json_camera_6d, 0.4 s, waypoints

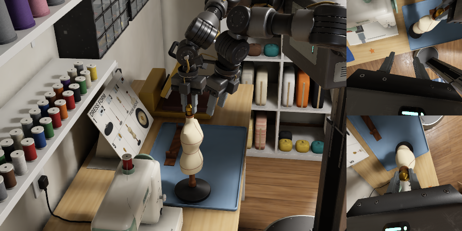R 56 -24 1650, 5 87 49, 91 17 -39, 24. L 127 -26 1433, -16 77 62, 60 -42 68, 50. Base. Camera 1167, -5 -87 -50
{"right": {"position": [0.056, -0.024, 1.650], "rotation": [0.421, -0.467, 0.778, 0.906, 0.172, -0.387], "gripper": 0.024}, "left": {"position": [0.127, -0.026, 1.433], "rotation": [-0.783, -0.478, 0.398, 0.602, -0.419, 0.680], "gripper": 0.050}, "base": [0.000, 0.000, 0.000]}

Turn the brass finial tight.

{"right": {"position": [0.056, -0.023, 1.650], "rotation": [0.899, -0.254, 0.356, 0.435, 0.430, -0.791], "gripper": 0.034}, "left": {"position": [0.127, -0.026, 1.433], "rotation": [-0.783, -0.478, 0.398, 0.602, -0.419, 0.680], "gripper": 0.050}, "base": [0.000, 0.000, 0.000]}
